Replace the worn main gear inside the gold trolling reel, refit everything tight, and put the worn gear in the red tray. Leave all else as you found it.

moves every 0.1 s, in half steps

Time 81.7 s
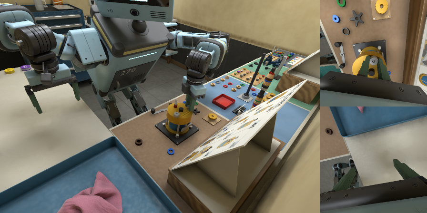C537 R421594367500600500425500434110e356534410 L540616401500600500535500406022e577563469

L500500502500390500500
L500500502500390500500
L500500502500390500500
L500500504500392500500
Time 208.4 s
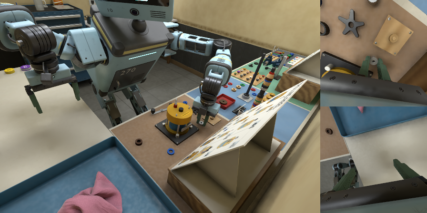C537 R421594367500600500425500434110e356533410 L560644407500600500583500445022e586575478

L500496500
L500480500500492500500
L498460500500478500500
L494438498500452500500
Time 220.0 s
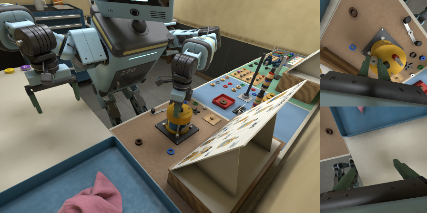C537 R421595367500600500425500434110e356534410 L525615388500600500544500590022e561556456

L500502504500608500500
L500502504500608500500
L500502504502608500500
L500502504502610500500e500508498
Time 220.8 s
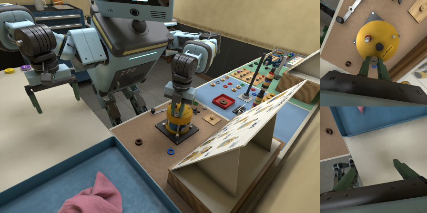C537 R421595367500600500425500434110e356533410 L525615388500600499586500449022e562562456

L502502504500610500500
L502502504500610500500
L502502504502610500500
L502502504500608500500
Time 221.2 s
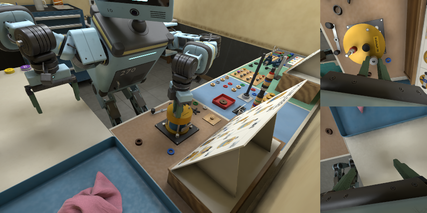C537 R421595367500600500425500434110e356533410 L525615388500600499531500405022e563564455

L502502504500608500500e502502500
L502502504500608500500
L502502504500610500500
L502502502500608500500
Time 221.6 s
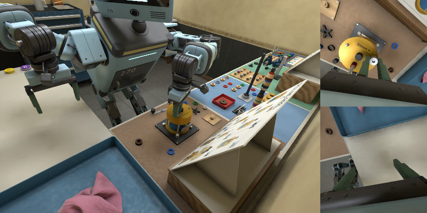C537 R421595367500600500425500434110e356534410 L525615388499600500443499418022e563565455

L502502502500608500500
L502502502500608500500
L502502502500610500500
L502502502500604500500
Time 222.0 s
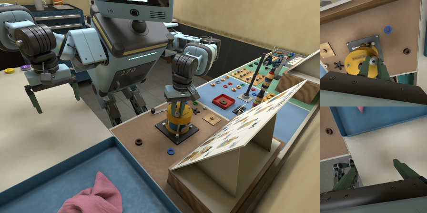C537 R421595367500600500425500434110e356534410 L525615388500600500403500476022e563567455

L502502502500568500500
hold
hold
L502502502500502500500
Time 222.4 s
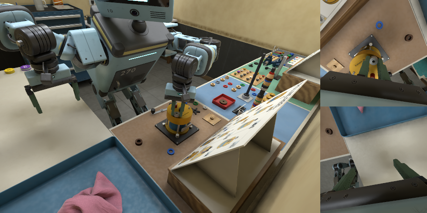C537 R421595367500600500425500434110e356534410 L525615388500600500401500516022e563568455

hold
hold
L500500500
hold
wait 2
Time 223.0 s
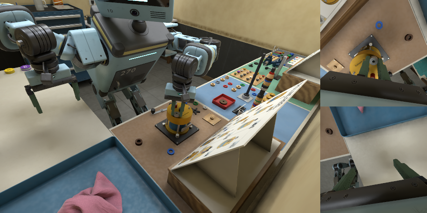C537 R421594367500600500425500434110e356534410 L525615388500600500401500517022e563568455

L502502502500498500511
L502502502500488500500
L500502500500452500500
L498500498500412500500
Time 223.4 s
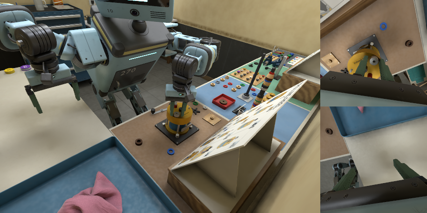C537 R421594367500600500425500434110e356534410 L525616388500600500400500491033e563568455

L498500498500394500500
L500500500500390500500
L500500500500390500500
L500500500500392500500
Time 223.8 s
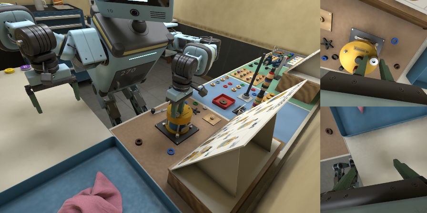C537 R421594367500600500425500434110e356534410 L525616388500600500440500420033e563567455

L500500500500392500500
L500500500500392500500
L500500500502392500500
L500500500502392500500e498484502
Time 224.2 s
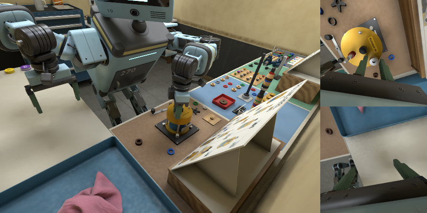C537 R421594367500600500425500434110e356534410 L525616388500600500519500402033e563566455

L500500500500390500500
L500500500500392500500
L500500500500390500500
L500498500500390498500
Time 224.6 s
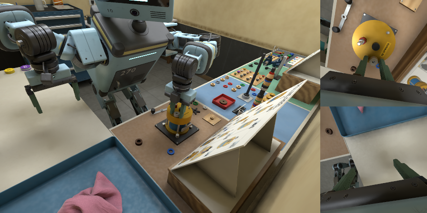C537 R421595367500600500425500434110e356534410 L525616388500600500586500448033e562563455

L500500500500390498500
L500500500500392500500
L500500500500392500500
L500500500500392500500
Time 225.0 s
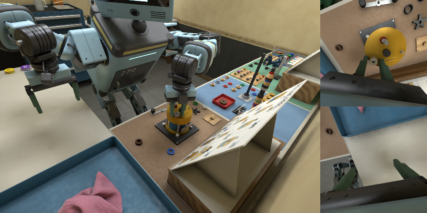C537 R421594367500600500425500434110e356534410 L525616388500600500596500528033e562562456

L500500500500390500500
L500500500500390500500
L500500500500390500500
L500500500500392500500e494482500
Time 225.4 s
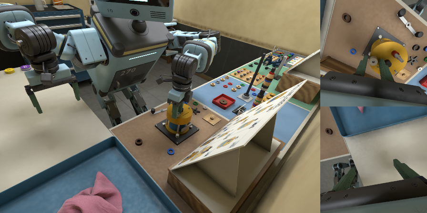C537 R421594367500600500425500434110e356534410 L525616388500600500543500590033e562559456

L500500500502392500500
L500500500500392500500
L500500500500392500500
L500500500500400500480
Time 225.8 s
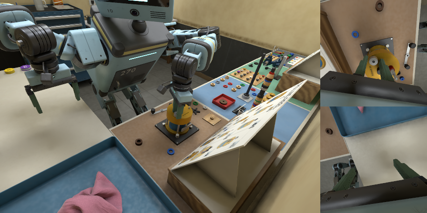C537 R421594367500600500425500434110e356534410 L525616388500600500463500593033e561556456

L500500500500436500500
L500500500500476500500
hold
L500500500500510500500
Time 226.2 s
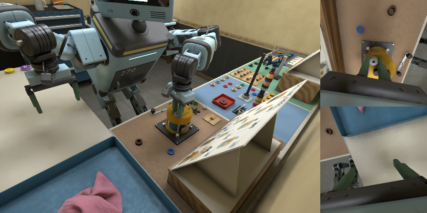C537 R421594367500600500425500434110e356534410 L525616388500600500446500584023e560555456

L500500500500550500500
L500500500500590500500
L500500500500606500500
L500500500500608500500
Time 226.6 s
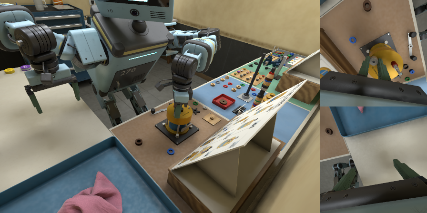C537 R421594367500600500425500434110e356534410 L525616388500600500499500600023e561557456

L500500500500610500500
L500500500500610500500
L500500500500610500500
L500500500500608500500e502502502
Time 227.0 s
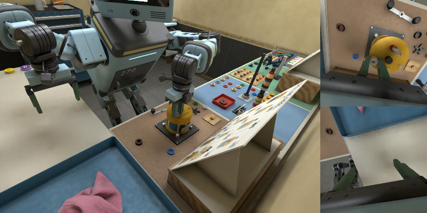C537 R421594367500600500425500434110e356534410 L525616388500600500581500559023e562561456

L500500502500608500500
L500500502500610500500
L500500502500612500500
L500500502500610500500
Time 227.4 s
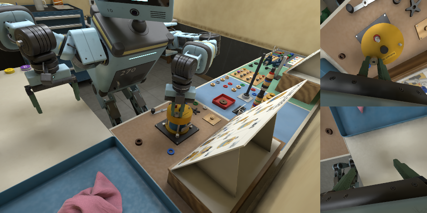C537 R421595367500600500425500434110e356533410 L525616388500600500598500480023e562562455

L500500502500608502500
L500500502500610502500
L500500502500610500500
L500500502500610500500
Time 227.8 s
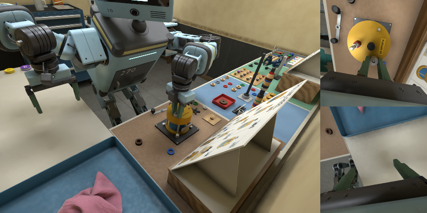C537 R421595367500600500425500434110e356533410 L525616388500600500551500414023e563565455

L500500500500610500500
L502500500500610500500
L502500500500610500500
L502500500500608500500
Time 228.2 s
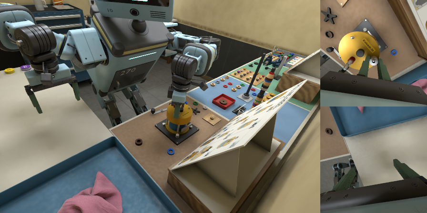C537 R421595367500600500425500434110e356533410 L525616388500600500470500405023e563567455

L502500500500610500500
L502500500500608500500
L500500500500610500500
L500500500500610500500e500500500
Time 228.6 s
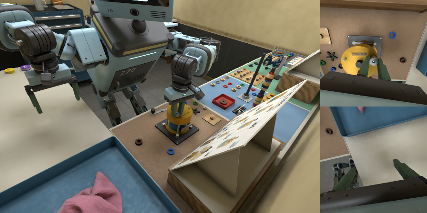C537 R421595367500600500425500434110e356533410 L525616388500600500409500458023e563568455

L500500500500610502500
L500500500500602502500
L500500500500564500500
L500500500500522500500
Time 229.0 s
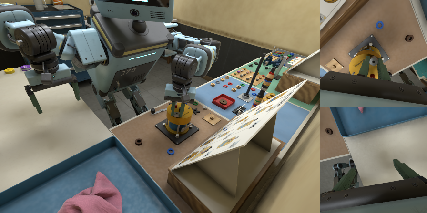C537 R421594367500600500425500434110e356534410 L525616388500600500401500516023e563569455

hold
hold
L500500500500498500510
L500500500500490500500
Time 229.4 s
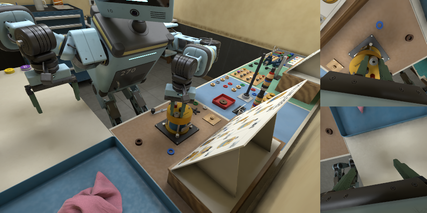C537 R421594367500600500425500434110e356534410 L525616388500600500401500515033e563569455

L500500500500452500500
L500500500500412500500
L500500500500394500500
L500500500500390500500
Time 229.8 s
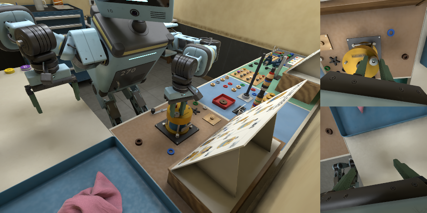C537 R421594367500600500425500434110e356534410 L525616388500600500413500451033e563568455

L500500500500392500500e500486502
L500500500500392500500
L500498500500392500500
L500500500500390500500
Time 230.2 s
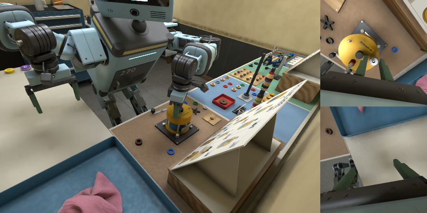C537 R421595367500600500425500434110e356534410 L525616388500600500477500403033e563566455

L500500500500390500500
L500500500500392500500
L500500500500392500500
L500500500500390500500
